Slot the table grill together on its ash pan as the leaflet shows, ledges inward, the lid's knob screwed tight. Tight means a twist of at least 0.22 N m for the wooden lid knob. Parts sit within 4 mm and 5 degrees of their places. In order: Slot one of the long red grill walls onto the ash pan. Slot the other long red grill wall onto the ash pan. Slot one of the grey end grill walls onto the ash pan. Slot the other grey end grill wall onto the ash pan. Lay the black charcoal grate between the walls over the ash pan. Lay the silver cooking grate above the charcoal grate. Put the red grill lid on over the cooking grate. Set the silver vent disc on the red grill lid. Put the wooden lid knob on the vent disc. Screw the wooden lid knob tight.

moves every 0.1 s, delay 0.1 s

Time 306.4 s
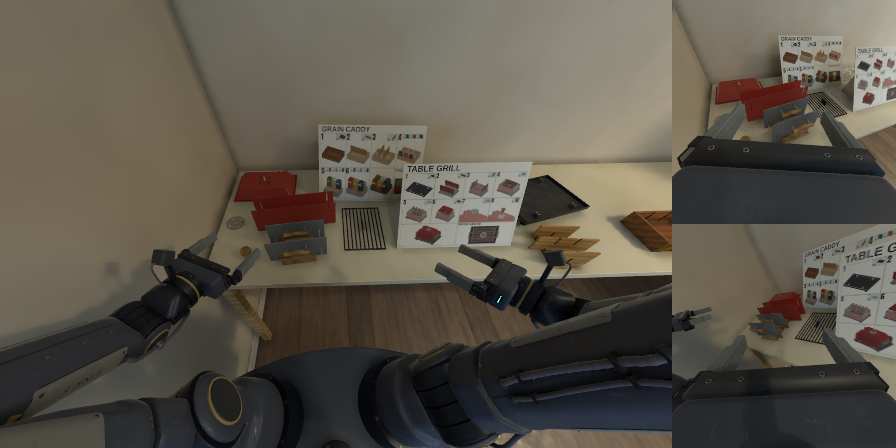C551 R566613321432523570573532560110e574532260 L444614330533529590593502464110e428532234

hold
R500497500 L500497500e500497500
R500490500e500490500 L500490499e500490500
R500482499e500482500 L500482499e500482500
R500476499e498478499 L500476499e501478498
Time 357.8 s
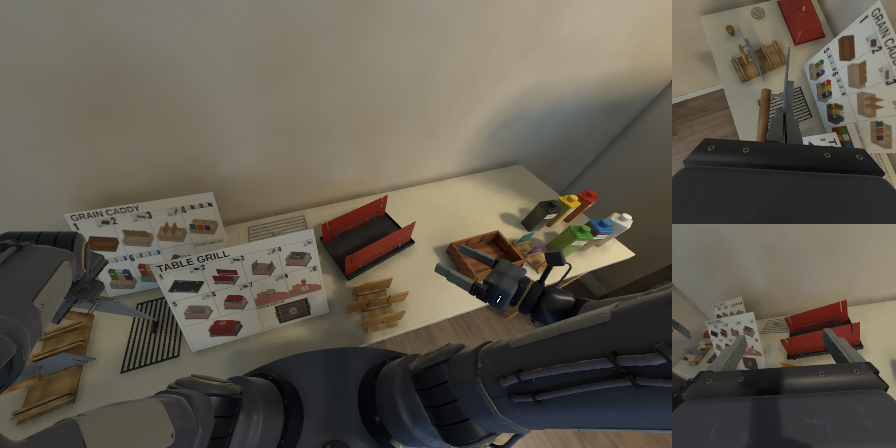C551 R566614321432523570573532560110e574532260 L379611297443581511515498599002e457529238

L546482526498511503500e517505485
L546482526498511503500e513504487
L545483526499509503500e508503492
L545485528500508502500e505502497
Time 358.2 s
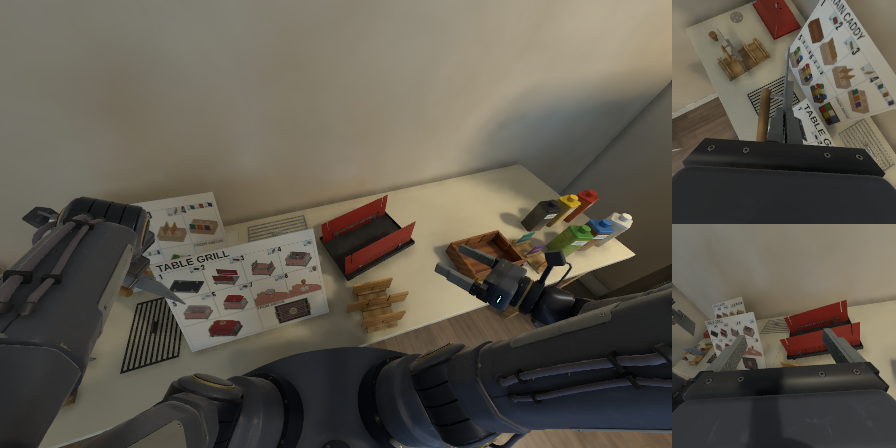C551 R566613321432523570573532560110e573532260 L398603308441579517530502595002e465531232

L545489530500506500500e503500505
L544492532501504499500e504499513
L544495533502503499500e507498519
L544496534502502499500e511499522
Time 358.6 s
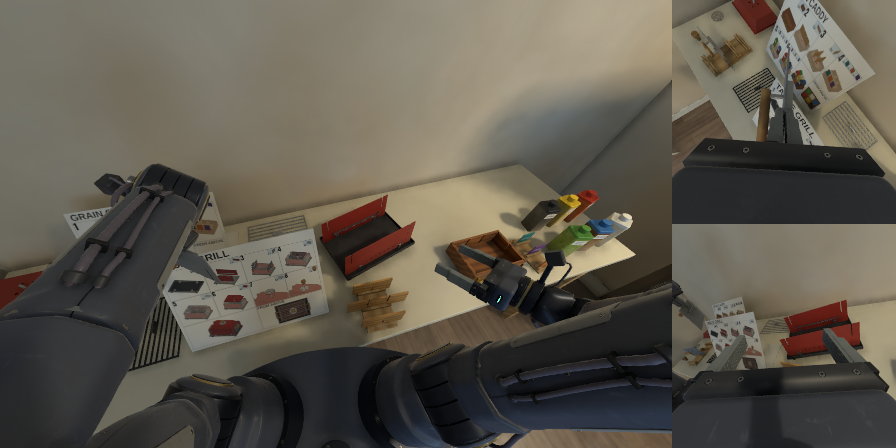C551 R566613321432523570573532560110e573532260 L418600321443579521537502593002e467531234

L544497533502501498500e515502524
L544497534503501498500
L544496534503501498500
L544496534502501498500
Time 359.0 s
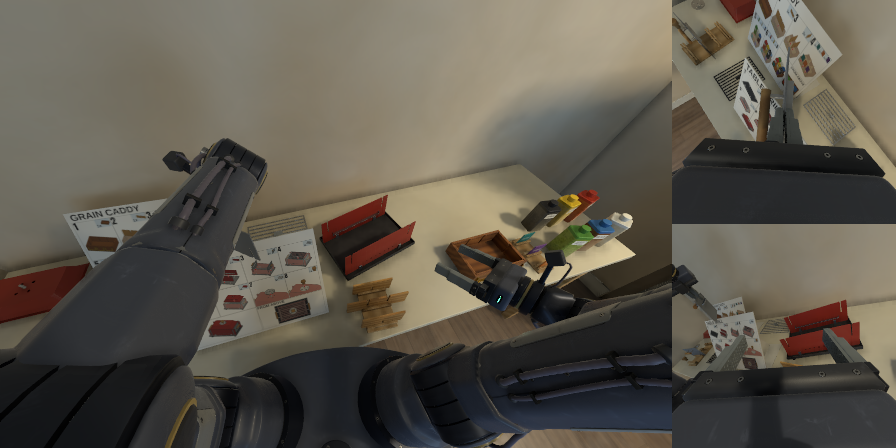C551 R566613321432523570573532560110e573532260 L437599336445580524539499592002e474532245

L543496533502501498500
L543496533503501498500
L544496533503502498500
L543497532503502498500
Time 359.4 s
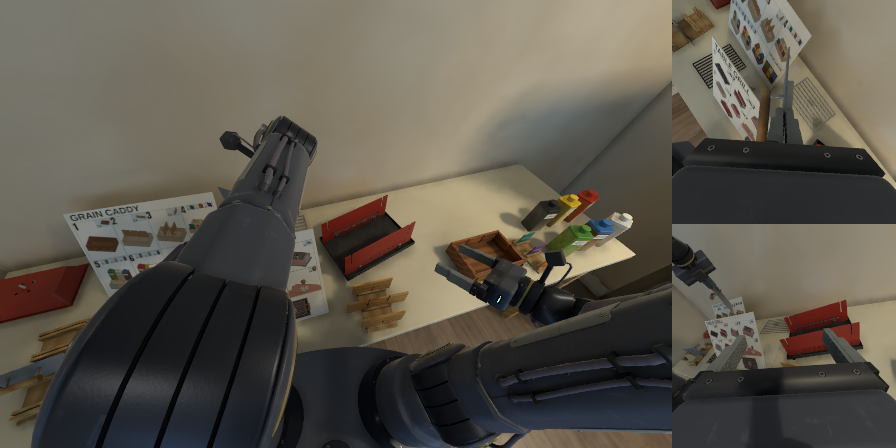C551 R566613321432523570573532560110e573532260 L456599350448581527540496591002e484536256

L541501529502503498500
L541507526502506499500
L539518520501511500500
L536527514500514501500
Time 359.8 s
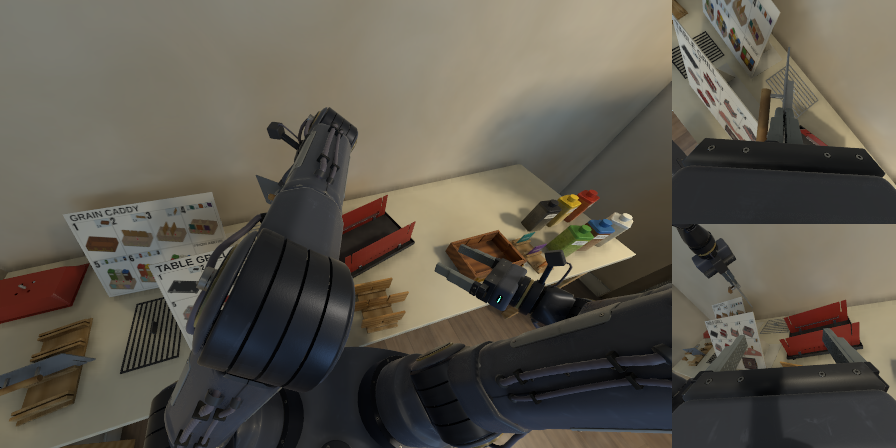C551 R566614321432523570573532560110e573532259 L474602363452582532547493588002e492542266

L534533509499517501500
L534536506499519502500
L535539505499519502500
L535538505498519501500
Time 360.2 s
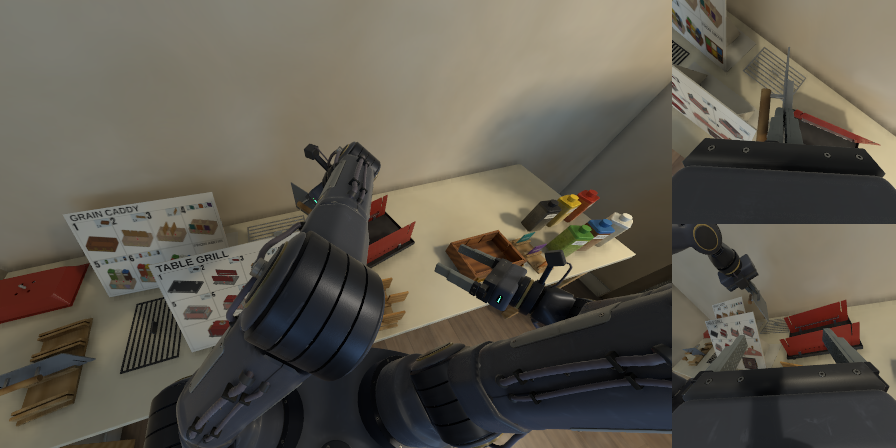C551 R566613321432523570573532560110e573532260 L490618367459581542568497573002e498547269

L531535504498517501500
L526528503499515501500
L519520502499511501500
L510510501500506500500
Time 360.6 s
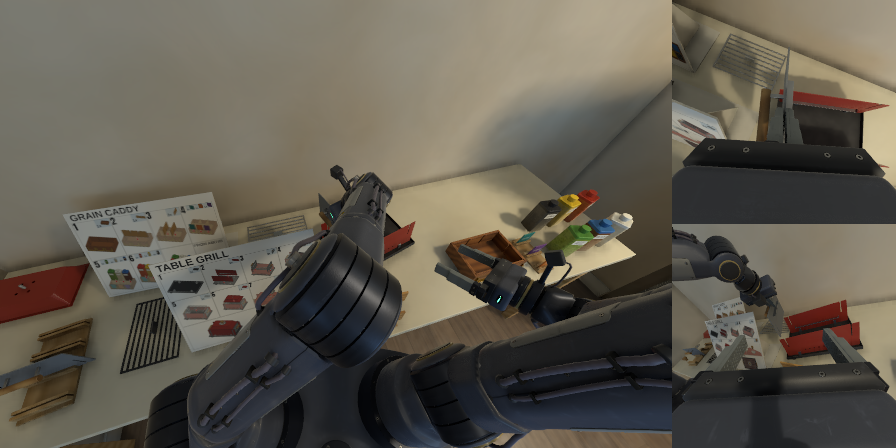C551 R566613321432523570573532560110e573532259 L503634369469582548584500555002e503552272

L504503500500503500500
hold
hold
hold
hold
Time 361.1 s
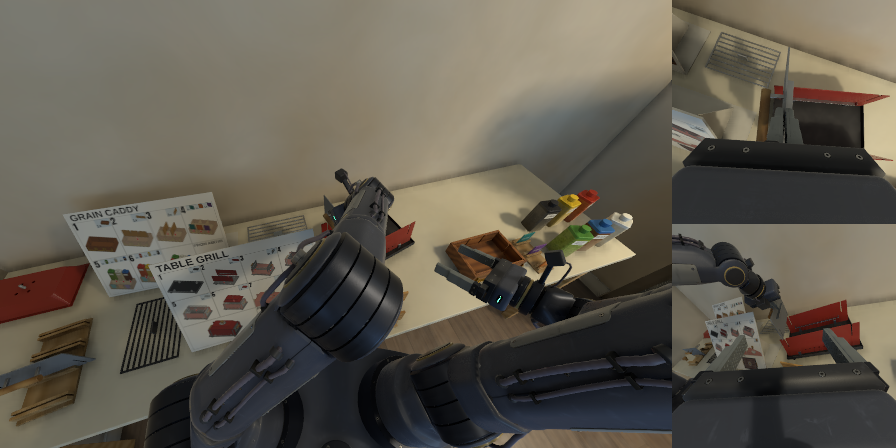C551 R566613321432523570573532560110e573532259 L505636370470582549586500552002e503553273

hold
L498497498
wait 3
L499499499
L499500499
L499502499501500500500
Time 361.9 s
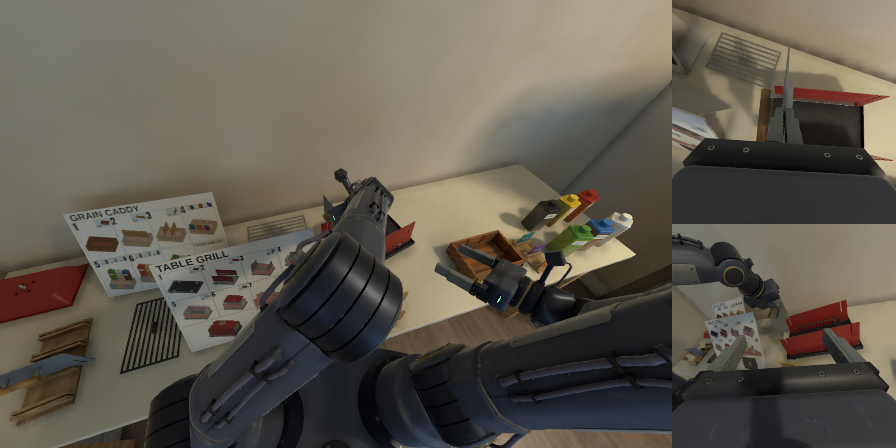C551 R566613321432523570573532560110e573532260 L504636370470582549586500552002e503553273

L499504498
L499506498
L499507498
L499508499
